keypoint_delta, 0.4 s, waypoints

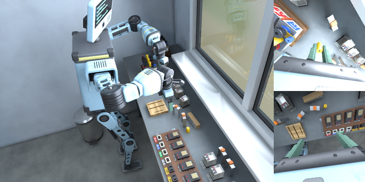R 40 863 871, 0 100 1, 23 1 -97, 110. L 42 967 1331, 0 100 -1, 68 0 -74, 19. Base. Camera 1113, -10 65 75, 99 15 0

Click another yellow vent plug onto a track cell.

R500500500500501499500500499 L509441638485501514511501486 B500500500
